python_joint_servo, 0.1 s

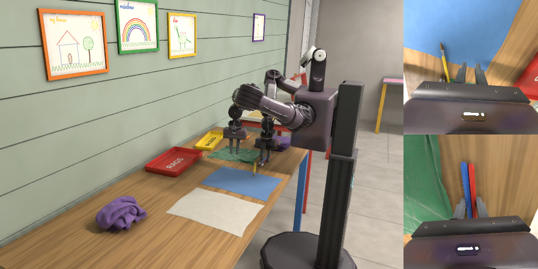R joints 110 8 -114 125 -62 5 113, 288 -4 792, 0 0 -100, -100 -2 0, 25. L joints 136 56 -126 131 -77 20 84, 369 232 900, -1 0 -100, 97 26 -1, 20. Torso joints 612. Base. Camera -280 1641 1486, 49 -82 -31, -86 -51 0
right.servo_j([1.921, 0.140, -1.983, 2.187, -1.086, 0.083, 1.975])
right.gripper.move(0.025)
left.servo_j([2.369, 0.974, -2.207, 2.279, -1.348, 0.355, 1.463])
left.gripper.move(0.020)
torso.move(0.612)
base.move(0.000, 0.000, 0.000)

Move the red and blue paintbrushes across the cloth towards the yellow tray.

right.servo_j([1.929, 0.143, -1.972, 2.191, -1.092, 0.096, 1.979])
right.gripper.move(0.022)
